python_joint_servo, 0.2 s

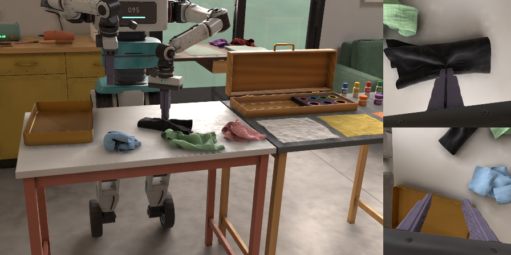R joints 104 19 -104 61 -65 100 -48, 517 -149 226, -26 0 -97, 97 -2 -26, 65. L joints 90 19 -110 87 91 -70 32, 475 72 44, 0 1 -100, -58 -82 0, 2. Torso joints 387. Base. Camera 2111 -300 618, -90 27 -35, 27 96 3
right.servo_j([1.813, 0.339, -1.815, 1.068, -1.126, 1.745, -0.844])
right.gripper.move(0.065)
left.servo_j([1.575, 0.327, -1.925, 1.513, 1.595, -1.224, 0.566])
left.gripper.move(0.002)
torso.move(0.387)
base.move(0.000, 0.000, 0.000)

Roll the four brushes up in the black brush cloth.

left.servo_j([1.584, 0.314, -1.910, 1.490, 1.611, -1.243, 0.552])
left.gripper.move(0.000)
